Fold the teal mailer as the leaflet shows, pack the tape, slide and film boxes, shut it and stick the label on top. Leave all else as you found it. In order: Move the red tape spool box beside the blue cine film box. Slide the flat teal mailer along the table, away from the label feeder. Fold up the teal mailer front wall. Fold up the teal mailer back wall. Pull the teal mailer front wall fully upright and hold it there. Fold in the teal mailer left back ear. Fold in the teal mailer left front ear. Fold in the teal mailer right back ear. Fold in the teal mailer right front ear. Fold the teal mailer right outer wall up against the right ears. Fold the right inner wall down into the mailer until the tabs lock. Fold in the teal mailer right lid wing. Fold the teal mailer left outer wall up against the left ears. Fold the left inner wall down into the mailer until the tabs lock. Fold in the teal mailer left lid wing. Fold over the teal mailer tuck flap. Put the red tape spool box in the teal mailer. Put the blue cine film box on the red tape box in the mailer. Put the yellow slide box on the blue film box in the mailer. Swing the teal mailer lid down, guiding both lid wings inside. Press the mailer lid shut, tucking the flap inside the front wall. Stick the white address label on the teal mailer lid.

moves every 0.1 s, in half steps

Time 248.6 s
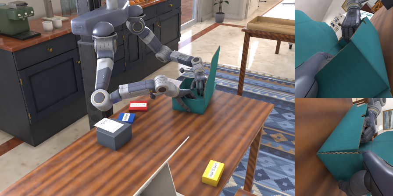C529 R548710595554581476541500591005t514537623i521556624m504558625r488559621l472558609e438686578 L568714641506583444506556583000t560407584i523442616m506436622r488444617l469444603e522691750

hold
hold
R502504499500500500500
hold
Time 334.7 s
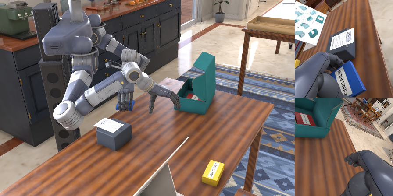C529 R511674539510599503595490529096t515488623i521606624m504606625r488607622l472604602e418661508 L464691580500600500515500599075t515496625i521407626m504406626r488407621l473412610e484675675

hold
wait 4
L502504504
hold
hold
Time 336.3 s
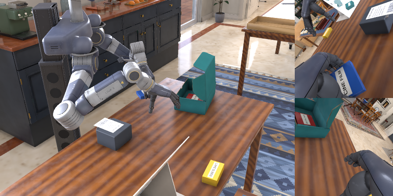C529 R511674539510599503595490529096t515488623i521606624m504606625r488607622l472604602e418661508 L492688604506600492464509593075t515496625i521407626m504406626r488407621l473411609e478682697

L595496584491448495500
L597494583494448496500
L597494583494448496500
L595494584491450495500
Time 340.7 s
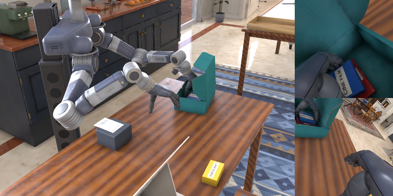C529 R511674539510599503595490529096t515488623i521606624m504606625r488607622l472604602e418661508 L558707622500600500412500548093t515507624i522399625m504399625r488400622l472400605e484674691

L501476502498500496500
L500450504494500492500e509486509
L498430505491500484500
L487424510488500479500
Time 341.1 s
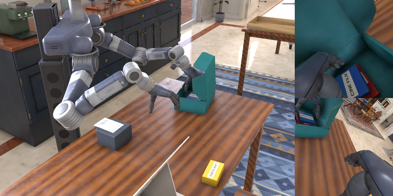C529 R511674539510599503595490529096t515488623i521606624m504606625r488607622l472604602e418661508 L558697622507600496413508548093t515507624i522399625m504399625r488400622l472400605e485673695

L453444523490500483500
L419468539493500490500
L401482547496502495500e453542546
L398488546498502496500e453538541
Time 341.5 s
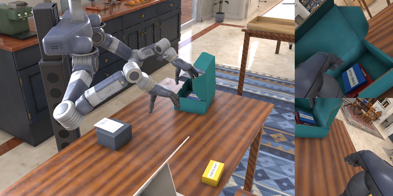C529 R511674539510599503595490529096t515488623i521606624m504606625r488607622l472604602e418661508 L543687628517598490414520548093t515507624i522399625m504399625r488400622l472400605e476681705

L411492540e460530529
L432496533500500500500e470522516
L463500519
hold
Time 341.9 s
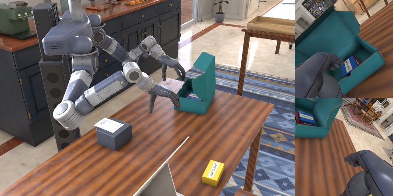C529 R511674539510599503595490529096t515488623i521606624m504606625r488607622l472604602e418661508 L528685634519598489415522547093t515507624i522399625m504399625r488400622l472400605e467687710

hold
hold
R518508481500508500500t500504501i500492501m500496500r500496500l500497502 L495500533501498502500
R537516455501518502500t500505501i500491501m500495500r500495500 L486496566502494504500
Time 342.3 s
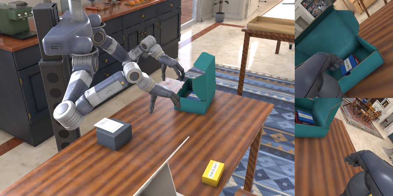C529 R512675537510599503596490527096t515489623i521603625m504605625r488605622l472603603e419661508 L527684637519598490414521547093t515507624i522399625m504399625r488400622l472400605e466688711

R552524435500526504500t500505501i500493501m500495500l500497502 L479494595500492504500
R562530419500530504500t500506500i500498500m500495500r500496500l500497502e523494496 L476492612500492504500e453510541
R568532412500532504500t500505500m500495500r500496500l500496502e529492496 L474492622502490504500e449508543
R571532409500534504500t500505501i500497500m500499500r500496500e536492497 L473492624502490505500e449506538
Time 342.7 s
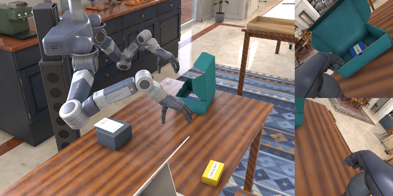C529 R525680520507600502600493506086t515497624i521596625m504598625r488599622l472599605e426659507 L522682660517598492411519541093t515507624i522399625m504399625r488400622l472400605e455691720

R571532409500536504500t500501500i501500500m500498500e544492500 L473490624502490505500e451504533
R570532407497536503500i500501500e549490502 L475490623502490505500e452500530
R570532407497534503500e554488504 L475490623502490505500e454498530
R571532409499534503500e562486507 L473490624502490505500e458494528
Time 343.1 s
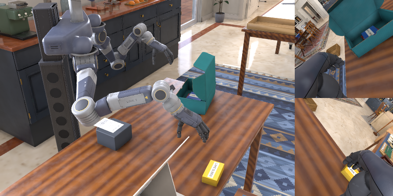C529 R540687500503600501598497480084t515498624i521596625m504597625r488597622l472597606e438656507 L515679686515599494407516535093t515507624i522399625m504399625r488400622l472400605e442692726

R569532410500534504500e569482511 L473490624502490505500e462492528
R566530413499532503500 L475490623502490505500e465490529
R557524428499528503500 L474492622502490504500e466486526
R543518445498522501500 L474492617502490504500
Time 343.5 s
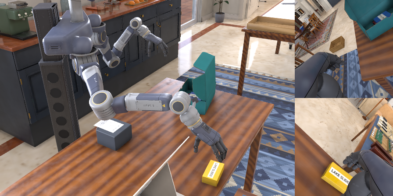C529 R553693481500600501591501458084t515498624i521596625m504596625r488597622l472597606e455651511 L509676713512599496405513528093t515507624i522399625m504399625r488400622l472400605e433691732

R524510471498512501500 L477492600502490504500
R509506491 L484494575502492504500
R503502501497502499500 L493498543
hold
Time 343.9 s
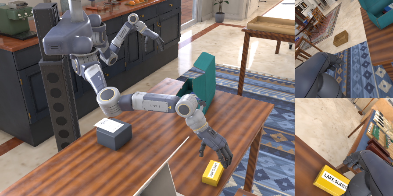C529 R556694477500600500588500453084t515498624i521596625m504596625r488597622l472597606e459650513 L504675729510599498403511522093t515507624i522399625m504399625r488400622l472400605e430688735

hold
L503504501
R503506503
R509524500500498500500
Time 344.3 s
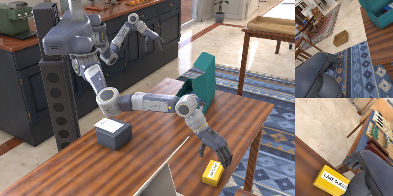C529 R556695477500600500588500453084t515498624i521596625m504596625r488597622l472597606e459650513 L504675729510599498403511522093t515507624i522399625m504399625r488400622l472400605e430688735

R513546501500496500500
R512558501
R507556501500498500500
R503546501
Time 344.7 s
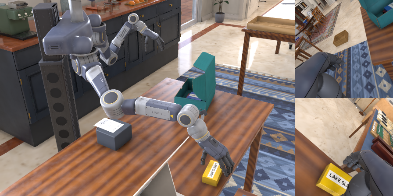C529 R558706477500600500589500455084t515498624i521596625m504596625r488597622l472597606e462655516 L504675729510599498403510522093t515507624i522399625m504399625r488400622l472400605e430688735

R502534504
R500520504
R501506502
hold
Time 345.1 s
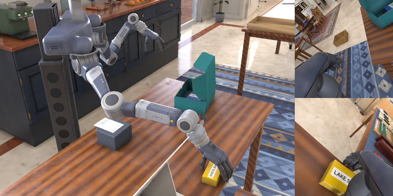C529 R558710477500600500589500455084t515498624i521596625m504596625r488597622l472597606e463657517 L504675729510599498403511522093t515507624i522399625m504399625r488400622l472400605e430688735

R501500502
hold
hold
hold
R499500503
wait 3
Rt500505500i500496500m500496500r500497500l500498501
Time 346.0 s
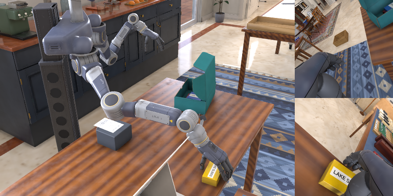C529 R558710477500600500589500455084t515498624i521596625m504596625r488597622l472597606e462657516 L504675729510599498403511522093t515507624i522399625m504399625r488400622l472400605e430688735

Rt500513500i500488500m500488500r500489500l501491503
Rt500513500i500488500m500488500r500489500l501490503
Rt500512500i500488500m500488500r500489500l500490502
Rt499511500i500488500m500488500r500489500l500487500
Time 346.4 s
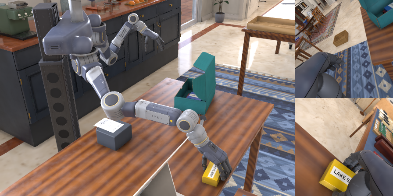C529 R558710477500600500589500455057t516511624i521583625m504583625r488585622l473586609e462657516 L504675729510599498403511522093t515507624i522399625m504399625r488400622l472400605e430688735

Rt499510500i500488500m500488500r500488500l500489500
Rt500502500i500500499m500501500r500495500l500497500
Rt501509499i500499499m500502499r500499499
Rt501516498i500497499m500501499
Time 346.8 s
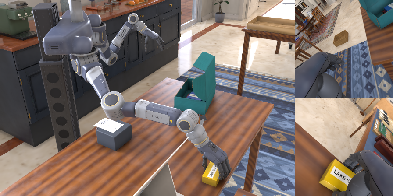C529 R558710477500600500589500455053t516512625i521580625m504580626r488578622l473578610e462657516 L504675729510599498403511522093t515507624i522399625m504399625r488400622l472400605e430688735

Ri500495500m500498499
Rt500515498i500491500m500494499r500499500l500497500
Ri500490499
Rl500501500
Rt499515498l500501500
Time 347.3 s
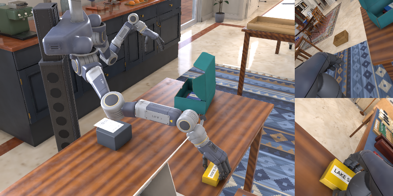C529 R558710477500600500589500455050t516514624i521579625m504579625r488579622l473578610e462657516 L504675729510599498403511522093t515507624i522399625m504399625r488400622l472400605e430688735

hold
hold
hold
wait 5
R502498504
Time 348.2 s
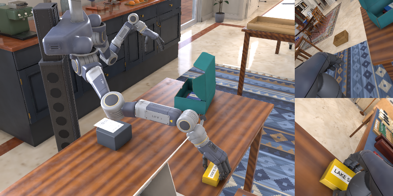C529 R558710477500600500589500455050t515514624i521579625m504579625r488579622l473579610e462657516 L504675729510599498403511522093t515507624i522399625m504399625r488400622l472400605e430688735

R500478504
R501454502
R501434502e493466485
R502424504
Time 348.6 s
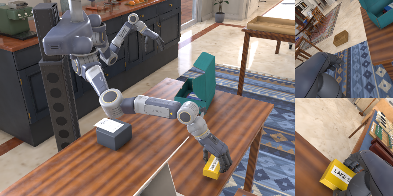C529 R558701477500600500589500455050t515514624i521579625m504579625r488579622l473579610e462653515 L504675729510599498403511522093t515507624i522399625m504399625r488400622l472400605e430688735

R502428504
R501442502
R501468502
hold
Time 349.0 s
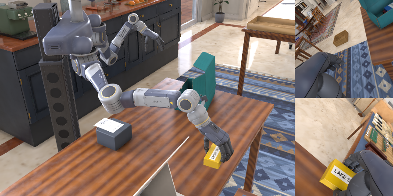C529 R558689477500600500589500455050t515514624i521579625m504579625r488579622l473579610e462647513 L504675729510599498403511522093t515507624i522399625m504399625r488400622l472400605e430688735

R502500504
hold
R499500507
R490498531
R477496561499496498500
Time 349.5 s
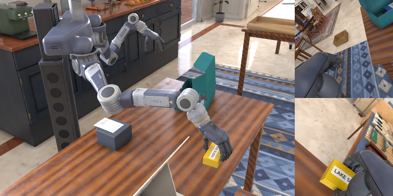C529 R557688479500600500589500455050t515514624i521579625m504579625r488579622l473579610e460648512 L504675729510599498403511522093t515507624i522399625m504399625r488400622l472400605e430688735

R464492591498494496500e434524475
R456488608498494496500e428520478
R454488617499494498500e438518484
R454490622499494498500e449520490
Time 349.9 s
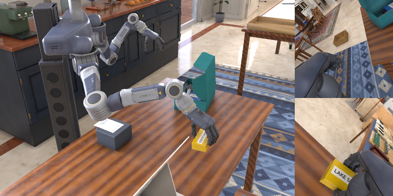C529 R548685501504600499591496459050t515514624i521579625m504579625r488579622l473579610e447652508 L504675729510599498403511522093t515507624i522399625m504399625r488400622l472400605e430688735

R454490622499494498500e460518494
R453488620501494497500e468516497
R453488620501492497500e478512499
R453490620499492498500e487508499
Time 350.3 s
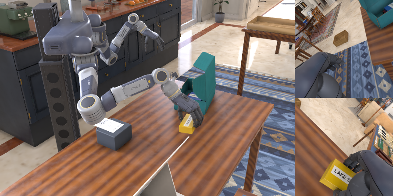C529 R538683523507600498593493463050t515514624i521579625m504579625r488579622l473579610e441655507 L504675729510599498403510522093t515507624i522399625m504399625r488400622l472400605e430688735

R456490621499494498500e501506502
R459490624499494498500e515506504
R465492626499492498500e533502509
R474494626498492496500e551498516
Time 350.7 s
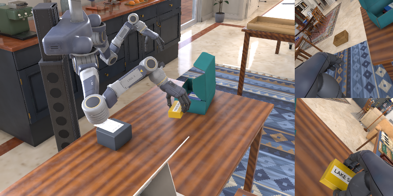C529 R527680552510599498594490468050t515514624i521579625m504579625r488579622l473579610e447655509 L504675729510599498403511522093t515507624i522399625m504399625r488400622l472400605e430688735

R488500628498492496500e573496526
R498506631499492498500e588496539
R504508630499494498500e595498554
R508506628498494496500e594498567
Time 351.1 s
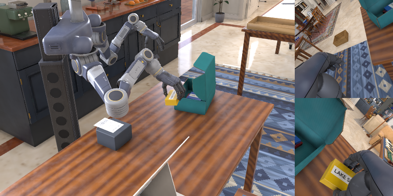C529 R525680576513599497595487473050t515514624i521579625m504579625r488579622l473579610e468654519 L504675729510599498403511522093t515507624i522399625m504399625r488400622l472400605e430688735

R510508629498492496500e589496576
R510508629500492496500e582494588
R510508629500492496500e572496597
R508508628498492496500e562496599
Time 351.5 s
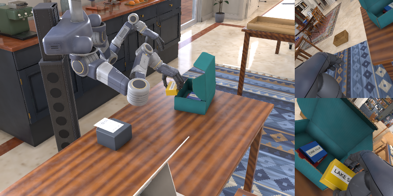C529 R527681608516599497596483479050t515514624i521579625m504579625r488579622l473579610e488653540 L504675729510599498403511522093t515507624i522399625m504399625r488400622l472400605e430688735

R509508626498494496500e551494604
R508508624500494496500e539496601
R506508605500494496500e525494585
R506506581498494496500
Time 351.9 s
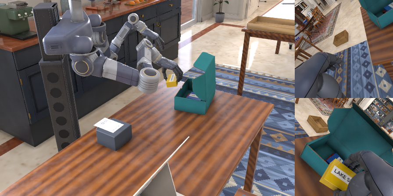C529 R528683631519598497597481483050t515514624i521579625m504579625r488579622l473579610e497651563 L504675729510599498403511522093t515507624i522399625m504399625r488400622l472400605e430688735

R505504544
R502502514
hold
R503502501
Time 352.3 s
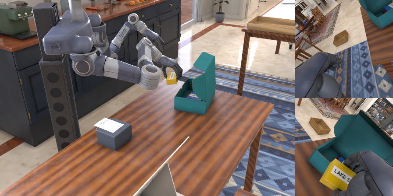C529 R529683638520598497597479484050t515514624i521579625m504579625r488579622l473579610e498651568 L504675729510599498403511522093t515507624i522399625m504399625r488400622l472400605e430688735

R507504501
R529506491
R554508480501498502500
R576508470e493496455
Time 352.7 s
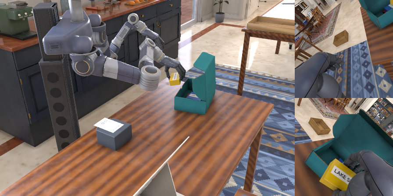C529 R535684636520598497597480485050t515514624i521579625m504579625r488579622l473579610e497651565 L504675729510599498403511522093t515507624i522399625m504399625r488400622l472400605e430688735

R587510465502498504500e493490455
R593510462
R589512464500498504500
R569530473500498509500
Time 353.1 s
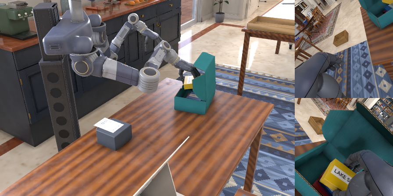C529 R553686628517599498598483486050t515514624i521579625m504579625r488579622l473579610e496650560 L504675729510599498403511522093t515507624i522399625m504399625r488400622l472400605e430688735

R548548485502498514500
R526558495505500520500e495518498
R513560499504500523500e496516502
R505550502502500514500e497512497
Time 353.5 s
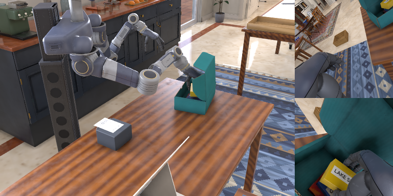C529 R560697625503600500599497486050t515514624i521579625m504579625r488579622l473579610e496653561 L504675729510599498403511522093t515507624i522399625m504399625r488400622l472400605e430688735

R503534503501500506500e495512494
R501516502
R501506502
hold
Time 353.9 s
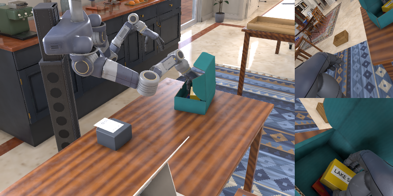C529 R559701626500600500599500487050t515514624i521579625m504579625r488579622l473579610e496655561 L504675729510599498403511522093t515507624i522399625m504399625r488400622l472400605e430688735

hold
hold
R503502503
R505504502
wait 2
Rt501512499i499494500m500497500l500501500
Rt500504500i500498500m500499500r500499500l500501500
Rt500499500i500501500m500501500r500501500
Rt500498500i500502500m500502500r500502500l500502500
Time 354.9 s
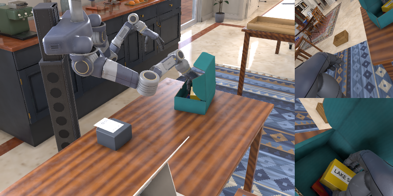C529 R560701625500600500599500486054t515512624i521581625m504580625r488580622l473580610e496655562 L504675729510599498403511522093t515507624i522399625m504399625r488400622l472400605e430688735

Rt500497500i500503500m500503500r500504500l500503500
Rt500496500i500504500m500504500r500505500l500504500
Rt500494500i500506500m500506500r500507500l500506500
Rt500496500
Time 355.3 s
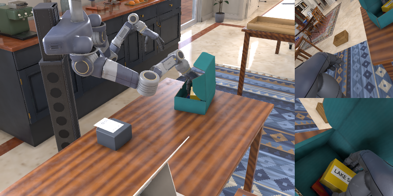C529 R560701625500600500599500486065t515507625i521586625m504586625r487587622l473586610e496655562 L504675729510599498403511522093t515507624i522399625m504399625r488400622l472400605e430688735

Rl500503500
Rl500502500
Rl500502499
hold
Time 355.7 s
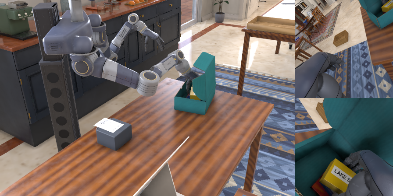C529 R560701625500600500599500486067t515506624i521588625m504587625r487588622l473588610e496655562 L504675729510599498403511522093t515507624i522399625m504399625r488400622l472400605e430688735

hold
hold
R502498504499500498500l499504499
R499468503500500489500
R492438506497500479500
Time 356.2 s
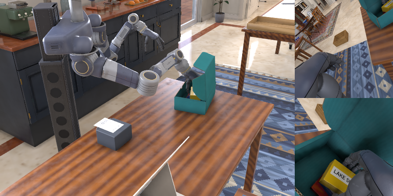C529 R560698626503600500599497487067t515505624i521588625m504587625r487588622l473589609e496654561 L504675729510599498403511522093t515507624i522399625m504399625r488400622l472400605e430688735

R464432516496500476500e500476476
R431446531495500480500e501482488
R403466542496500486500e503492501
R390480548499500494500e504502518
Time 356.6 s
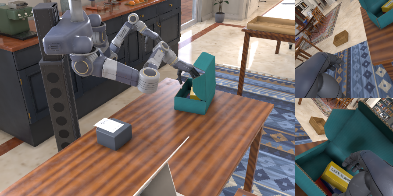C529 R546686631519598498597481487067t515505624i521588625m504587625r487588622l473590609e497651560 L504675729510599498403511522093t515507624i522399625m504399625r488400622l472400605e430688735

R399488544499500498500e505502526
R422492535e505500526
R457498522498500501500
hold
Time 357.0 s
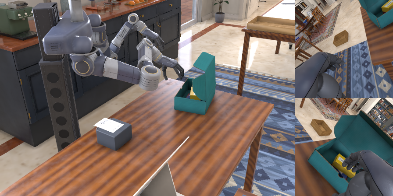C529 R529683638521598497597479487067t515505624i521588625m504587625r488588622l473590609e498651566 L504675729510599498403511522093t515507624i522399625m504399625r488400622l472400605e430688735

hold
R501504502
hold
B502506496
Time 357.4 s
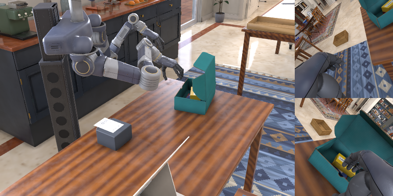C529 R529683638520598497597479487067t515505624i521588625m504587625r488588622l473590609e498651567 L504675729510599498403511522093t515507624i522399625m504399625r488400622l472400605e430688735

B506517488
L503504507498500501500 B511529478
L505508511 B516539471
B519548465
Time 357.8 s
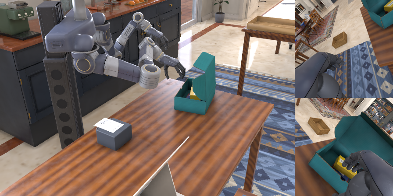C529 R532683640520598497596479483067t515505624i521588625m504587625r488588622l473590609e498651574 L511674733510599497404510527093t515507624i522399625m504399625r488400622l472400605e439688745

B523554458
B524558457
B524559457
B523558458
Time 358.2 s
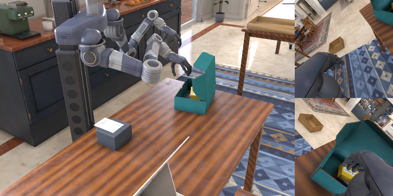C529 R543682650520598493593479469067t515505624i521588625m504587625r488588622l473590609e500651587 L536675744510599495409511540093t515507624i522399625m504399625r488400622l472400605e463688763

B522556462
B520549464
B517540469
B513530476
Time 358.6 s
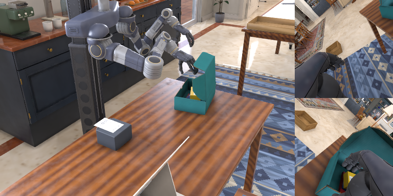C529 R554683656518598491589480459067t515505624i521588625m504587625r488588622l473590609e502651597 L557675750508599495414510550093t515507624i522399625m504399625r488400622l472400605e487688778

R496500502 B508519484
B503509492
L490496493
hold
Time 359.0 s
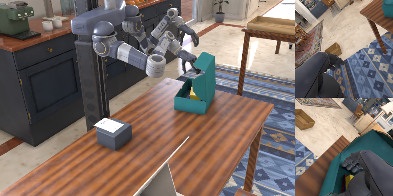C529 R557684657518598490588480456067t515505624i521588625m504587625r488588622l473590609e503651598 L563675752508599494415510552093t515507624i522399625m504399625r488400622l472400605e493688781

hold
hold
hold
hold
